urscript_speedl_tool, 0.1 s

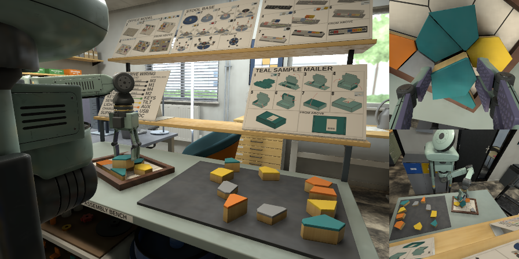R -239 227 749, 1 100 0, 98 -1 -22, 59. Base. Camera 310, 0 18 98, 100 -1 0

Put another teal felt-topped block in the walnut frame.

speedl(in_tool([0.001, 0.001, 0.069, 0.00, 0.00, 0.00]), a=5)
rq_move(148)
set_base([0.000, 0.000, 0.00])
